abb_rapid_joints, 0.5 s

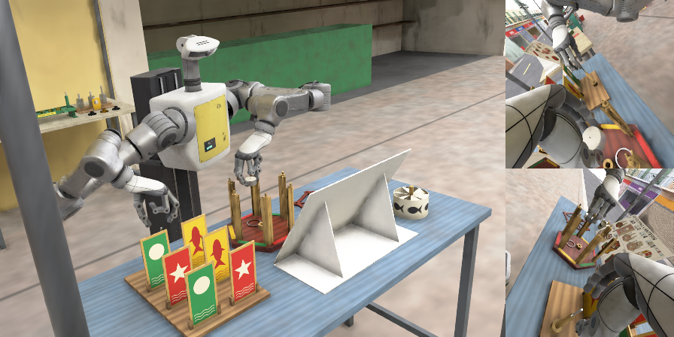R joints -33 59 68 127 114 -96 -32, 278 -554 157, 7 3 -100, 70 71 6, 43, tips 14 22 134, 25 80 135, 6 80 136, -11 44 71. L joints 93 15 -64 105 93 -60 2, 411 -263 178, 0 0 -100, 30 95 0, 32, tips 14 -24 134, 26 -72 136, 6 -73 136, -11 -41 66. Torso joints 590. Base. Camera 1073 -1432 728, -45 82 -36, 89 46 -7
T_ROB_R: MoveAbsJ [-33.0,59.1,68.1,127.4,114.0,-96.1,-32.2], vmax, fine, tool0;
T_ROB_R: g_MoveTo 42.7;
T_ROB_R: Set_thumb [13.8,21.5,134.5];
T_ROB_R: Set_index [25.4,80.5,135.4];
T_ROB_R: Set_middle [6.5,80.4,135.6];
T_ROB_R: Set_ring [-10.8,43.5,71.3];
T_ROB_L: MoveAbsJ [92.8,14.5,-64.4,105.2,92.7,-60.5,1.8], vmax, fine, tool0;
T_ROB_L: g_MoveTo 32.2;
T_ROB_L: Set_thumb [14.2,-23.8,134.1];
T_ROB_L: Set_index [26.0,-71.6,135.7];
T_ROB_L: Set_middle [6.5,-72.8,135.6];
T_ROB_L: Set_ring [-11.0,-41.3,66.1];
Set_torso [589.8];
Set_base [0.0,0.0,0.0];

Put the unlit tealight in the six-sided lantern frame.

T_ROB_R: MoveAbsJ [-33.1,59.1,68.2,127.4,114.0,-96.0,-32.3], vmax, fine, tool0;
T_ROB_R: Set_thumb [13.8,21.2,134.5];
T_ROB_R: Set_index [25.4,80.9,135.6];
T_ROB_R: Set_middle [6.5,80.5,135.7];
T_ROB_R: Set_ring [-10.8,43.5,71.4];
T_ROB_L: MoveAbsJ [84.3,12.4,-74.2,105.8,81.9,-54.0,1.3], vmax, fine, tool0;
T_ROB_L: g_MoveTo 17.2;
T_ROB_L: Set_thumb [15.2,-31.0,133.0];
T_ROB_L: Set_index [25.0,-68.9,134.4];
T_ROB_L: Set_middle [6.2,-68.4,134.3];
T_ROB_L: Set_ring [-11.0,-41.7,66.0];
